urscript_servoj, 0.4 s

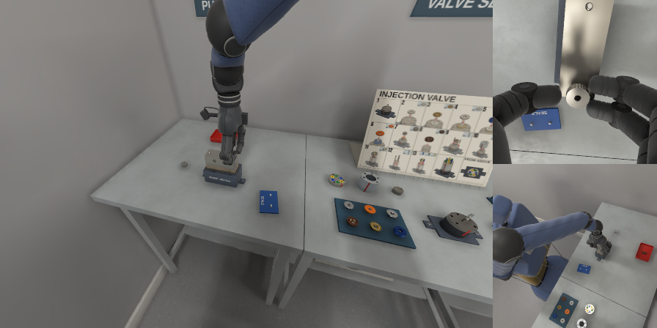R joints 147 5 -132 117 -34 37 -152, 602 72 119, 0 0 -100, 99 -15 0, 27, tips 0 -26 158, 15 24 160, -15 24 160. Torso joints 503. Base. Head 3 40. Camera 140 2 478, 76 4 -65, 5 -100 0
servoj([2.5699, 0.0812, -2.3009, 2.0461, -0.6009, 0.6418, -2.6486])
rq_move(209)
set_thumb([0.000, -0.026, 0.158])
set_index([0.015, 0.024, 0.160])
set_middle([-0.015, 0.024, 0.160])
set_torso([0.503])
set_base([0.000, 0.000, 0.0000])
set_head([0.0528, 0.7007])

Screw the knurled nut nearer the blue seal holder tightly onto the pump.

servoj([2.5942, 0.0619, -2.3373, 2.0495, -0.5449, 0.6473, -2.9346])
rq_move(210)
set_middle([-0.015, 0.025, 0.160])
set_base([0.000, 0.000, 0.0002])
set_head([0.0552, 0.7011])
